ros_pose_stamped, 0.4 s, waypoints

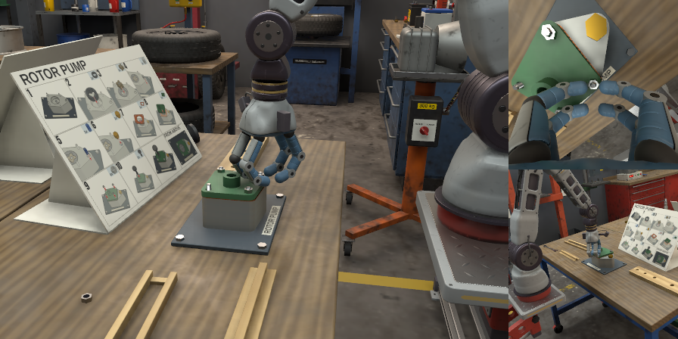R 680 17 75, 2 1 -100, -73 -68 -2, 15, tips 19 -15 130, 18 16 131, -18 15 130, -18 -15 131. Base. Camera 554 849 405, 16 -92 -34, -98 -18 1
pose: {position: {x: 0.6803, y: 0.0166, z: 0.0745}, orientation: {x: -0.917, y: 0.398, z: -0.006, w: 0.007}}
gripper: {position: 0.0146}
thumb: {thumb_x: 0.0187, thumb_y: -0.0146, thumb_z: 0.1302}
index: {index_x: 0.0184, index_y: 0.0160, index_z: 0.1307}
middle: {middle_x: -0.0184, middle_y: 0.0145, middle_z: 0.1302}
ring: {ring_x: -0.0184, ring_y: -0.0148, ring_z: 0.1307}
base: {forward: 0.0000, left: 0.0000, turn_left: 0.000}

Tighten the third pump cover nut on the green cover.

pose: {position: {x: 0.6733, y: 0.0116, z: 0.0729}, orientation: {x: -0.985, y: 0.175, z: -0.006, w: 0.002}}
gripper: {position: 0.0131}
thumb: {thumb_x: 0.0186, thumb_y: -0.0145, thumb_z: 0.1306}
index: {index_x: 0.0184, index_y: 0.0138, index_z: 0.1308}
middle: {middle_x: -0.0184, middle_y: 0.0140, middle_z: 0.1296}
ring: {ring_x: -0.0184, ring_y: -0.0147, ring_z: 0.1307}
base: {forward: 0.0000, left: 0.0001, turn_left: 0.000}
